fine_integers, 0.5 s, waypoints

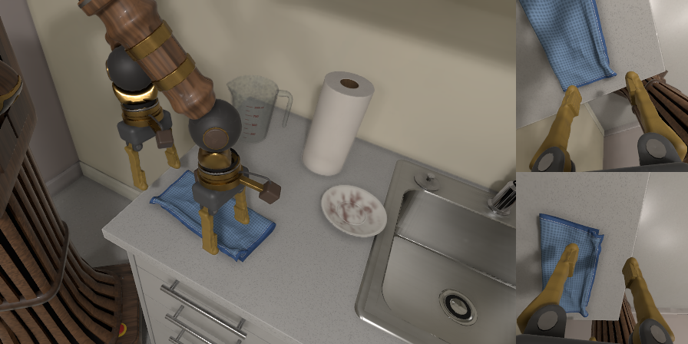R 511 -263 83, 11 -13 -99, -78 -63 -1, 69. L 400 -101 83, 11 -14 -98, -78 -63 0, 69. Camera 421 -599 560, 26 68 -69, 96 -24 13
51137,-26293,8307,27617,-13236,2424,6902,40015,-10143,8342,27551,-13184,2475,6882

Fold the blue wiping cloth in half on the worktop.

43280,-25895,13145,27628,-13214,2464,10000,34244,-4825,13134,27551,-13195,2447,10000
